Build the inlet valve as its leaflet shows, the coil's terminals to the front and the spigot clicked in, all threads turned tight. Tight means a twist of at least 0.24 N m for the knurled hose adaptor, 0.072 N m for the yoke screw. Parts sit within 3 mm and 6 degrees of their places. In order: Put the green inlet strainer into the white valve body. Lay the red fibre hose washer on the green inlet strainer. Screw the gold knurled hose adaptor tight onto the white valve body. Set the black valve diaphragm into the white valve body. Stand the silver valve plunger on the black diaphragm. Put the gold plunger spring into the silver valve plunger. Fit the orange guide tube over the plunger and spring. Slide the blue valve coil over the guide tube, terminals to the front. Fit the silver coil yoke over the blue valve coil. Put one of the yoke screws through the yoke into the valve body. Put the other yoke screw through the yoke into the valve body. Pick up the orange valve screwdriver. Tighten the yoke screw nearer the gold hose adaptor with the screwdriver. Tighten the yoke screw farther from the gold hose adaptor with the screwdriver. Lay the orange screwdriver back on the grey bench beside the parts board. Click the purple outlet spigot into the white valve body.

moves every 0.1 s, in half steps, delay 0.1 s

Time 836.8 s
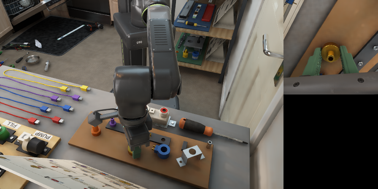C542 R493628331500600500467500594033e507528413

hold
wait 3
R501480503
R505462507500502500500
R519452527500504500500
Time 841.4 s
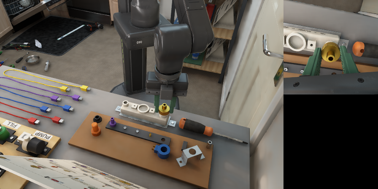C542 R516619360500600500596500471033e519501431

R502500501500608500500
R502500501500610500500
R502500501500610500500
R502500501500610500500
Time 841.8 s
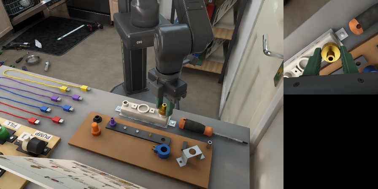C542 R516619360500600500544500410033e519501431

R502500501500608500500
R502500501500608500500
R502500501500610500500
R502500501500610500500
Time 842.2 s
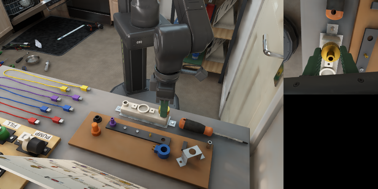C542 R516620360500600500465500406033e519501431

R502500501500608500500
R502500501500602500500
R502500501500564500500
R502500501500522500500
